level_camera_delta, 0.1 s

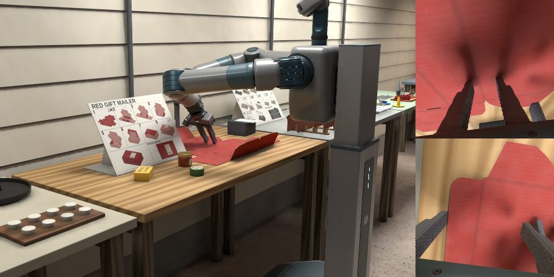R -94 466 2480, 1 100 0, 83 -1 -56, 128. L 15 515 2396, 33 81 48, -82 0 57, 38. Base. Camera 534, 0 21 98, 100 0 0

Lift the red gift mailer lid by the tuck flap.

R488518508498500497490 L500514500498499501500 B500500500
